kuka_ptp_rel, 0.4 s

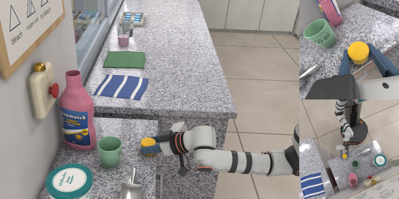R joints -11 12 107 -20 -44 38, 477 -328 23, 80 -32 -51, -37 -93 0, 48. Torso joints 838. Camera 447 463 684, 2 -86 -51, -100 -4 3

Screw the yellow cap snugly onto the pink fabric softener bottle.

PTP_REL {A1 4.17, A2 3.54, A3 7.41, A4 9.13, A5 -9.50, A6 -7.69}
GRIP(38.4)
